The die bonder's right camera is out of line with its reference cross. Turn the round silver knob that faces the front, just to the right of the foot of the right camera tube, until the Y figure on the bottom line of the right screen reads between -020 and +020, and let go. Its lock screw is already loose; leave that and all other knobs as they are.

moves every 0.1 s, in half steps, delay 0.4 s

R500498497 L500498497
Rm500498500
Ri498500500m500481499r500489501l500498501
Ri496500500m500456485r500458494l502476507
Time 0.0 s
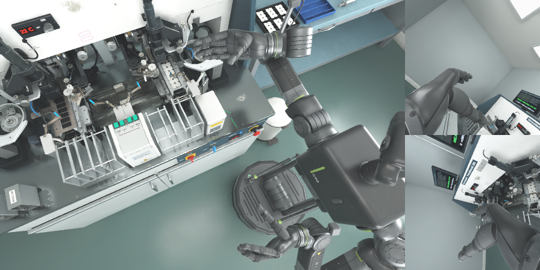C570 R505606342424483438436534569096t515488623i521606624m504606625r487607622l472604602e564668400 L533657241418483555547534581096t515512623i521394624m504394625r487393622l472396602e599731184

Ri495500500m502444462r502436467l506446496
Ri496500500m502457456r503447447l507438468
Rm502480467r502475452l504460454
Rl502486464
Rm500498493r500500493
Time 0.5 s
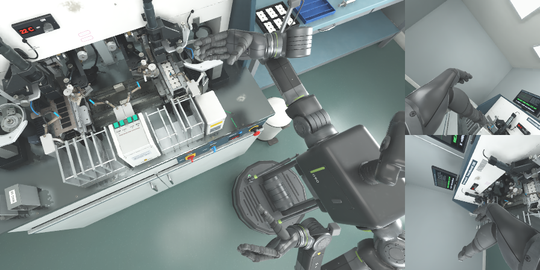C570 R505606342424483438436534569087t515488623i518605624m504575619r487580621l473591608e564668400 L533657241418483555547534581096t515512623i521394624m504394625r487393622l472396602e598731184

Ri500497501m500500495r500500497l501501493
R492496499503500505500t500506501i500489501 L497498502
R477494499511500512500t500511501i500484501 L489496508497502500500
R451494500522502524500t500512501i500486500 L478492520493504500500
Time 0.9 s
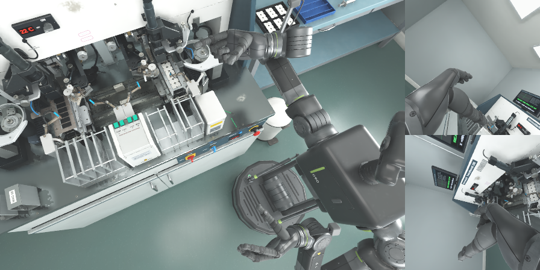C570 R505606342424483438436534569071t515488623i515605624m506543578r490540568l478538565e564668400 L533656241418483555547534581096t515512623i521394624m504394625r487393622l472396602e598731184

R429494503534506535500t500513500i500488500 L467488530490508500500
R416498505544508542500t500513500i500487500 L460486537487508499500e464470508
R414500506552510547500t500513500i500493500 L460484540487508499500e463464506
R419502506558512548500t500513500i500495500 L465484541487508499500
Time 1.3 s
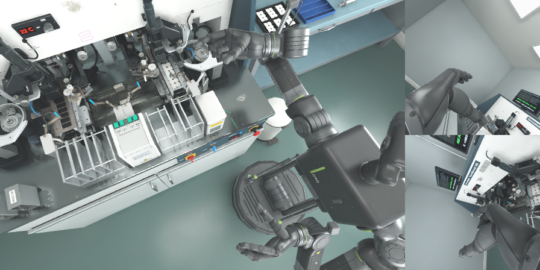C570 R502605342425481437434529570057t515496624i516592625m506544574r490540566l479539560e564669400 L532656242418484555548535581096t515512623i521394624m504394625r487393622l472396602e598731184

R424502507559516546500t500503500i500497500 L471484539487510499500
R431502506561516545500t501511499i501485498m500500498r500500498l500500498 L475486537489510498500
R437504507563518544500t500501500i500498500m501500500r500500501l500499500 L479486537489508498500
R441506510565518540500t500506500i500495500r500500501 L481488535489508498500e473468507
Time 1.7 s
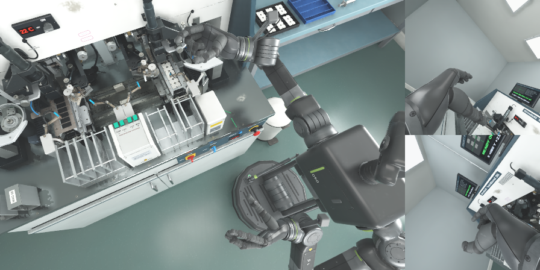C570 R487605343427480435436490576036t515511624i516579625m506544574r490540566l479539559e562676400 L525654250421489560552541575096t515512623i521394624m504394625r487393622l472396602e592726185

R446506511565518537500t499499500i499506501m500500501 L484488536487508499500
R451506510566516535500 L486488532487508499500
R457506508567516534500 L488488532489506498500
R461508510568516528500 L487488531489506498500
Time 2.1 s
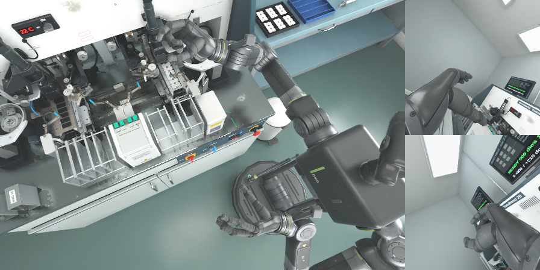C570 R474606345425485436453445569024t516518624i516572625m506543573r490540565l478539559e562680400 L520652258425495565556546569096t515512623i521394624m504394625r487393622l472396602e587721188

R465510510570516524500 L488488532490506500500
R472508509563514520500 L489490527490506500500
R481506508549512514500 L495492521493506500500e487476502
R490504507537508511500 L498494514494504499500
